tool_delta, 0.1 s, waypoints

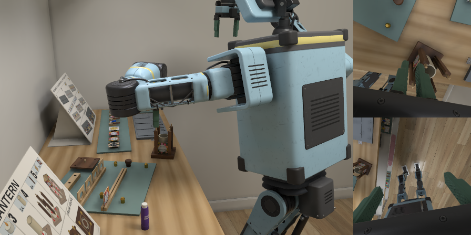R 229 86 1486, 0 100 0, 80 0 60, 110. L -78 418 1182, -1 100 0, -15 0 99, 14. Base. Camera 578, 0 31 95, 100 -1 0

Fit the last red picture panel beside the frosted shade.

R501500500500502500500 L529447512501499474500 B500500500
